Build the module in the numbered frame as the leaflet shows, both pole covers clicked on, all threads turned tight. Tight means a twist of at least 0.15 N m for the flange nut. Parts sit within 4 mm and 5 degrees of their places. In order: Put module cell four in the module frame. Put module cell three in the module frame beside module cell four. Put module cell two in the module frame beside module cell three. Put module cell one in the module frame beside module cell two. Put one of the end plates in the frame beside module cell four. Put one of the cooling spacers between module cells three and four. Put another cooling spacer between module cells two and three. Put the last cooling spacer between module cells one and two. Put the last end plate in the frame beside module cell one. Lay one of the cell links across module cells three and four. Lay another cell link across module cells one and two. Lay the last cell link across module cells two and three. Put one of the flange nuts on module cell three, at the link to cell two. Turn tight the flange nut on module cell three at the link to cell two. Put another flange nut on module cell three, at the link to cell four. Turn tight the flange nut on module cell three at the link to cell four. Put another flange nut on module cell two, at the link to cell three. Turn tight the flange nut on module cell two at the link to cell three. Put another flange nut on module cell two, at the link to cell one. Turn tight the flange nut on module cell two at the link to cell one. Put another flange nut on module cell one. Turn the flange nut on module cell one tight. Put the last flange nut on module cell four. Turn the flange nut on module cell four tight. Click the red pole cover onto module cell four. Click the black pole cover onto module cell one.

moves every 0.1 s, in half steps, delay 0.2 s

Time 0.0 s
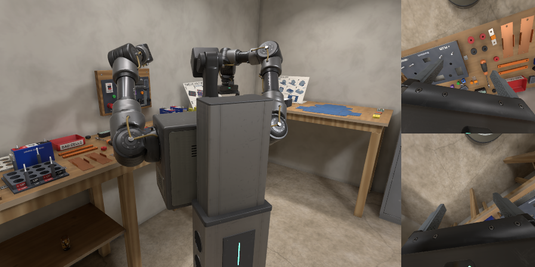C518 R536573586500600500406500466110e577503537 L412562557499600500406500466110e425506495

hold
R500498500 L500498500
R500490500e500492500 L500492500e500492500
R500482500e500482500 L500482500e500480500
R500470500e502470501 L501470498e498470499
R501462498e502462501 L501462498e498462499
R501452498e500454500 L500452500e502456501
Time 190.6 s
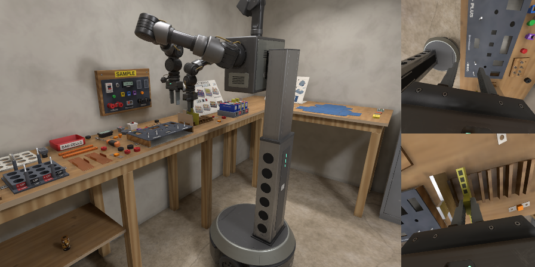C518 R481596678500600500568500574013e531499700 L461569599500600500436500577046e438472550

R515400510
R537392532
R560400554500498500500
R587428578
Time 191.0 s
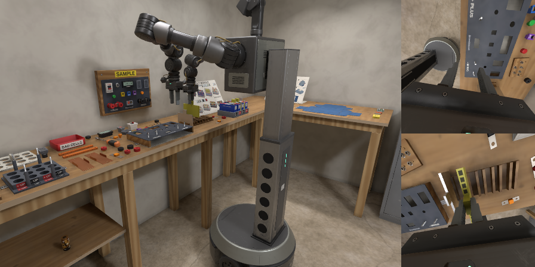C518 R485576681500600500568500574013e535485704 L461569599500600500436500577046e438472550

R602458590e596460588
R610482596e605474587
R610488596499498497500
R608492595
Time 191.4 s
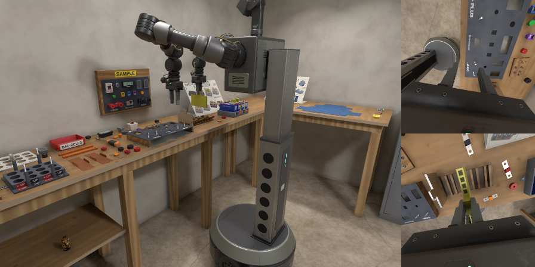C518 R504568698499600500567501574013e553476721 L461569599500600500436500577046e438472550

R608492595501498498500
R608492595500498500500
R610492596e626496550
R610492596e624494539
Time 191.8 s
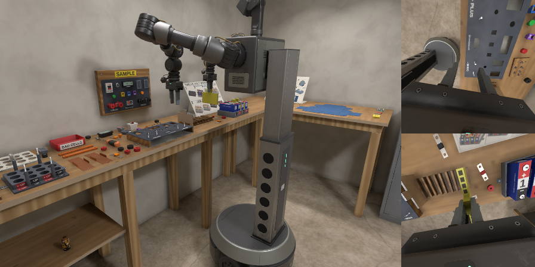C518 R522566714500600500566500575013e576475734 L461569599500600500436500577046e438472550

R608492595
R608492595501498498500
R607492594
R598498589
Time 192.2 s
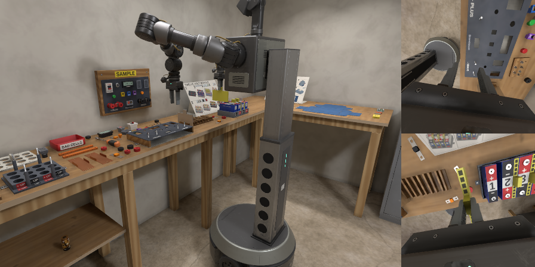C518 R546565735500600499565500576013e600475741 L461569599500600500436500577046e438472550

R588508576
R558528549502498501500e555518503
R525542523
R503534503
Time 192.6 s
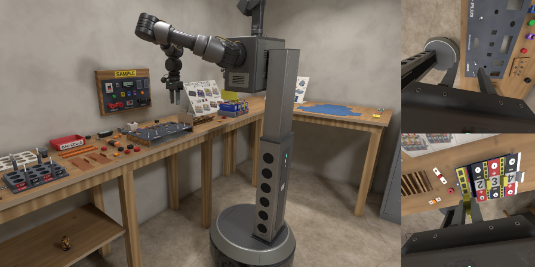C518 R561568747500600500564500577013e617479742 L462569599500600500436500577046e438472550

R496514499
hold
hold
hold
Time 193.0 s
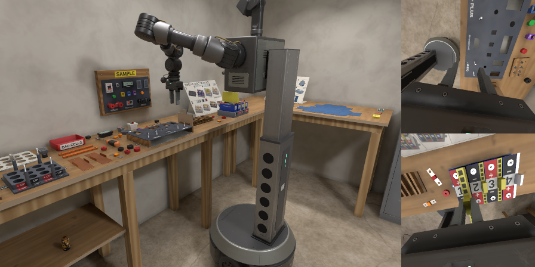C518 R560571748500600500564500577013e617481743 L461569599500600500436500577046e438472550

hold
R500500500
hold
hold
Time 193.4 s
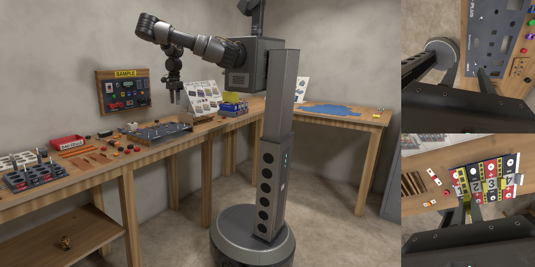C518 R560571748500600500564500577013e617481743 L461569599500600500436500577046e438472550

R500504500498502499500
R500510500
R499516502
R499522502
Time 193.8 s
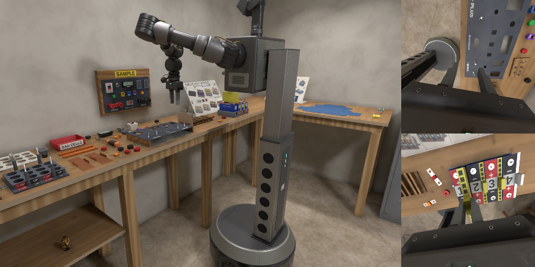C518 R560573748500600499565501576013e617481743 L461569599500600500436500577046e438472550

R500536500502500501500
R501550496505500504500
R503556497506500507500
R503552497
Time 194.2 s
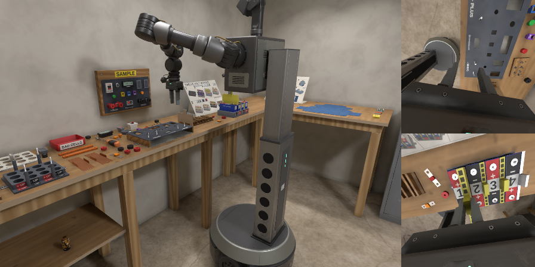C518 R560579748499600500565500576013e616485744 L461569599500600500436500577046e438472550

R503540499503500503500e505532504
R501526498e501524503
R503514497e510516502
R504506495e506508500
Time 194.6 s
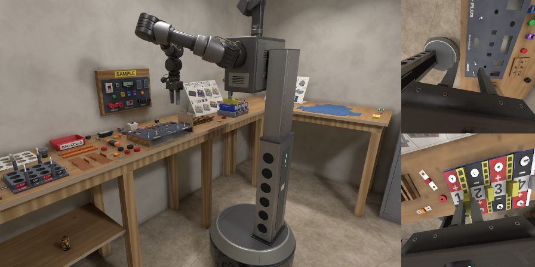C518 R561587747497600503565500576013e617491744 L461569599500600500436500577046e438472550

R504506495
R503512499499502497500
R497522503495500496500
R493530506492500493500
